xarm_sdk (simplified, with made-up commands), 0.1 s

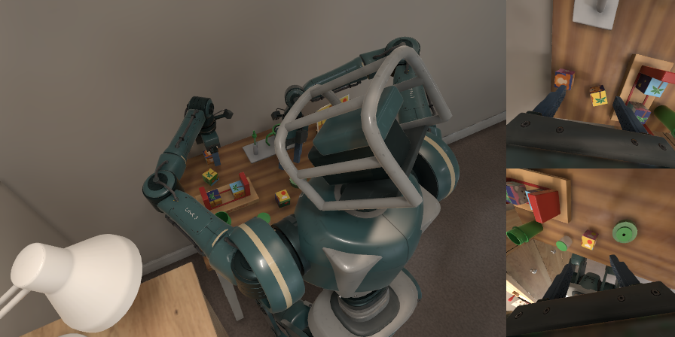R 351 -75 147, -35 32 -88, 20 -89 -41, 68. L 562 98 107, -1 -1 -100, -98 18 1, 86. Base. Camera -167 327 969, 54 -28 -79, -53 -85 -6
right.set_servo_cartesian([351.2, -75.3, 146.9, -155.0, 14.5, 19.3])
right.set_gripper_position(527)
left.set_servo_cartesian([561.8, 97.7, 107.0, 179.4, -0.7, -100.6])
left.set_gripper_position(667)
base.move(0.0, 0.0, 0.0)

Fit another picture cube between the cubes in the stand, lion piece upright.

right.set_servo_cartesian([336.1, -53.9, 131.6, -168.4, 11.3, 4.6])
left.set_servo_cartesian([594.1, 97.8, 90.7, 180.0, -0.5, -100.7])
base.move(0.0, 0.1, 0.0)
